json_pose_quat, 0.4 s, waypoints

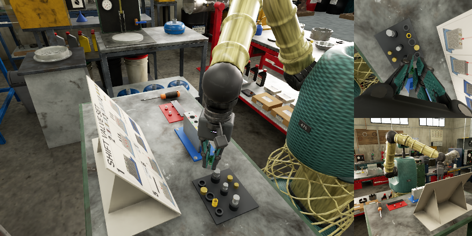R 677 143 120, 0 1 -100, 84 -54 0, 11. Camera 876 511 554, -21 -78 -59, -97 26 1
{"arm": {"position": [0.677, 0.143, 0.120], "rotation": [0.002, -0.876, -0.482, -0.003], "gripper": 0.011}}

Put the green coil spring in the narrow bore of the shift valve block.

{"arm": {"position": [0.665, -0.012, 0.155], "rotation": [0.001, -0.922, -0.387, -0.002], "gripper": 0.008}}
